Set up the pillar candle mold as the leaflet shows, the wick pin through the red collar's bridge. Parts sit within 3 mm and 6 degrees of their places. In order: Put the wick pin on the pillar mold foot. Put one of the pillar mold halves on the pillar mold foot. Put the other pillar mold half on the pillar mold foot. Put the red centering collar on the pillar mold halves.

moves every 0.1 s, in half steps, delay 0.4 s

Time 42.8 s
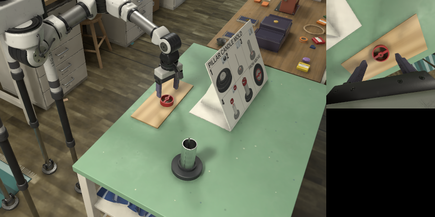C543 R513719516500600500423500436080e442644570

R500530500
R500516500
hold
R500500500
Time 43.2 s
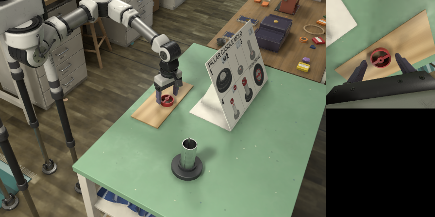C543 R513729516500600501423500436080e444648569

hold
R500500500500500500460
R500500500500500500460
R500500502500500500460
R500500502500500500460
R500500500500500500460
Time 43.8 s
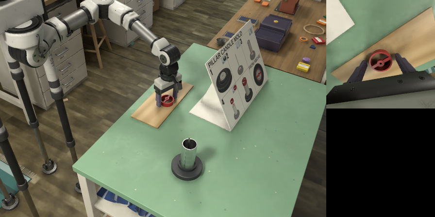C543 R513732516500600501423500436080e444650569

R500500500500500500490
R500496500500500500490
R500478500500500500490
R500454498
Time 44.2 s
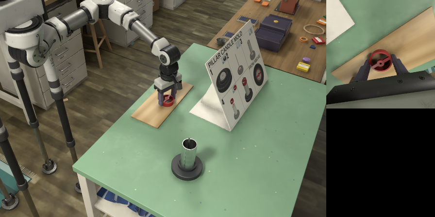C543 R513732516500600501423500436058e444650569

R500428496
R502410490
R505402474
R509402458
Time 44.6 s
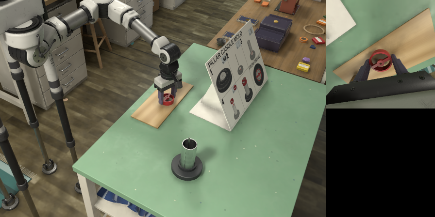C543 R513728516500600501423500436058e444649569

R514414438
R516430422
R520448409
R522464401
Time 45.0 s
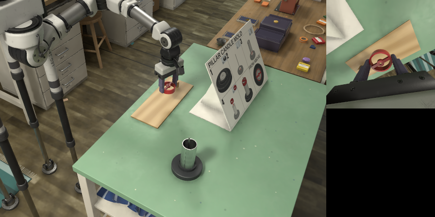C543 R514706511500600501424501436058e444637566

R521478395
R523486393
R523490391498498500500
R521490391
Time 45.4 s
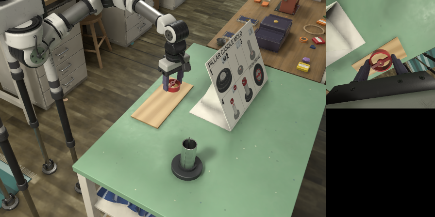C543 R518695495500600501424500436058e451632558

R521490393
R523490393
R523490393
R521492393
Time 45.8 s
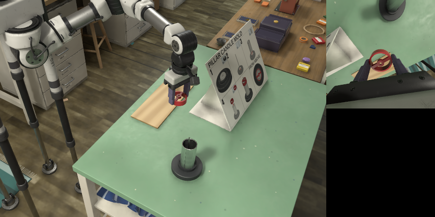C543 R522692471499600500424499435058e463631542

R520492401
R518494416
R513504442
R507512468
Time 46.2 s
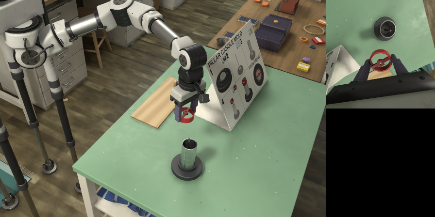C543 R527690448499600500424499435058e472632522

R504510488
hold
R500500500
hold
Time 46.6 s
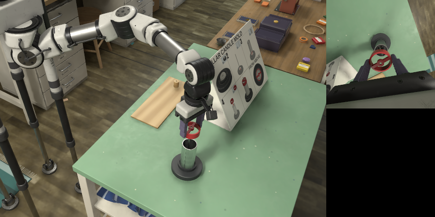C543 R530690432499600500424500435058e475634504

hold
R500504500
R498508500
R498512500
R498512500
R498512500500500498500
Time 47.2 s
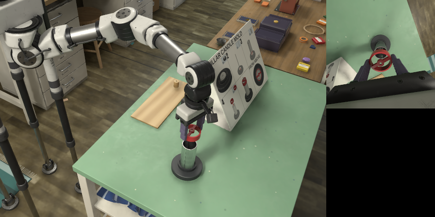C543 R531691432499600500424500435058e476635503

R498512500
R498512500
R498512500
R498512500
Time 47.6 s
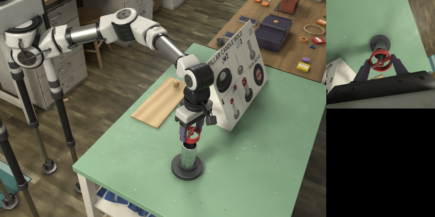C543 R530693431500600500424500435058e476635503

R498510500
R498510500
R500512500
R502512500
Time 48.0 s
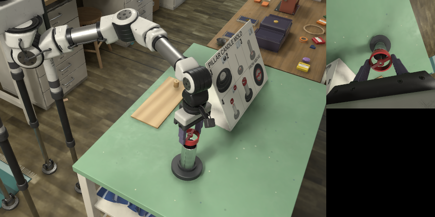C543 R530696431500600500424500435058e476637504

R502510500
R504510500
R504510498
R504510498
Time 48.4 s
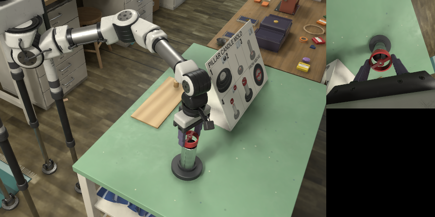C543 R530698431500600500424500435058e476638504

R502512500
R500512500
R500512500
R500510500
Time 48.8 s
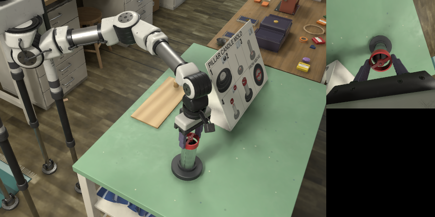C543 R530700431500600500424500435058e477639504

R500510500
R500510500
R500512500
R500512500
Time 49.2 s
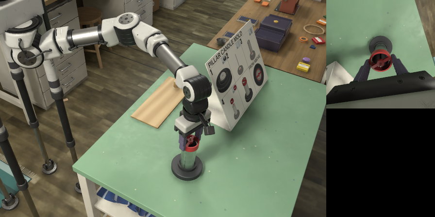C543 R531703431500600500424500435058e477640504

R500512500
hold
R500502500500500500500
hold
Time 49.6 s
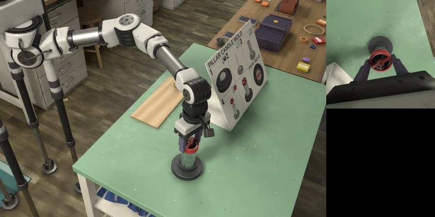C543 R531705431500600500424500435058e477641504

hold
hold
hold
hold
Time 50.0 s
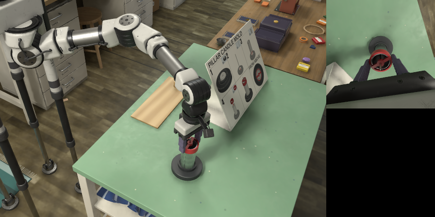C543 R530705431501600500424501435058e477641504

R500502500500500500527
hold
hold
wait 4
R500488500
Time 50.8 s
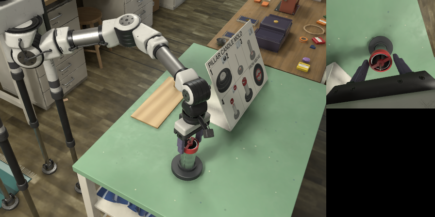C543 R530706431501600500424501435076e477641504

R500472500
R500452500
R500436500
R494424502
R486418508
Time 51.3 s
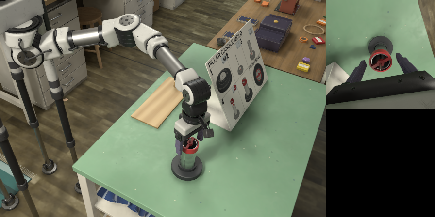C543 R530705431501600500424501435085e477641504

R478424513
R470440515
R470460515500500502500
R478476513
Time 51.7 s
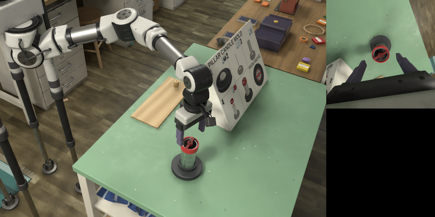C543 R530690432501600500424501435085e475632504

R486488506
R494496502
hold
R500500500
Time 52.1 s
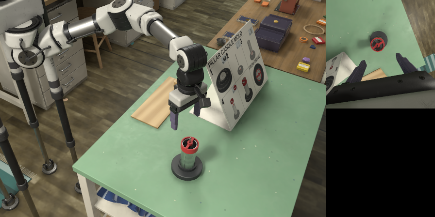C543 R524678435501600500424500435085e472627509

hold
hold
hold
hold
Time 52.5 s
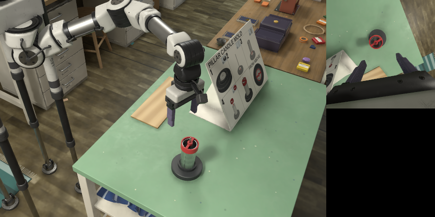C543 R523677435500600500424500435085e472626509

hold
hold
hold
hold
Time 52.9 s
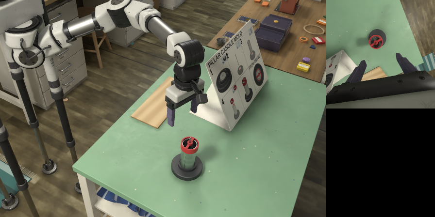C543 R523677435500600500424500435085e472626509

hold
hold
hold
hold
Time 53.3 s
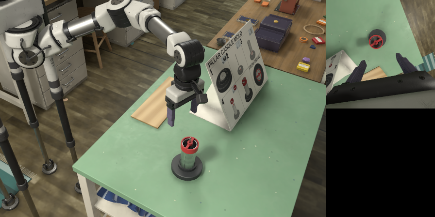C543 R523677435500600500424500435085e472626509

done
